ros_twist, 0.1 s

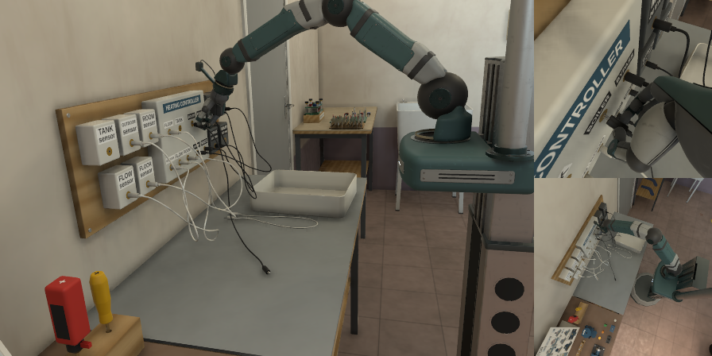R 765 -91 346, 47 53 -71, 12 -83 -54, 2, tips 18 33 107, 18 56 109, 6 45 65. Base. Camera 173 1135 566, 28 -92 -28, -96 -28 -5

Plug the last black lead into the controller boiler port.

twist: {linear: {x: 0.007, y: -0.007, z: 0.018}, angular: {x: 0.30, y: -0.28, z: -0.58}}
gripper: {position: 0.000}
thumb: {thumb_x: 0.000, thumb_y: 0.000, thumb_z: 0.000}
index: {index_x: 0.000, index_y: 0.000, index_z: 0.000}
middle: {middle_x: 0.000, middle_y: 0.000, middle_z: 0.000}
cmd_vel: {linear: {x: 0.000, y: 0.000}, angular: {z: 0.00}}
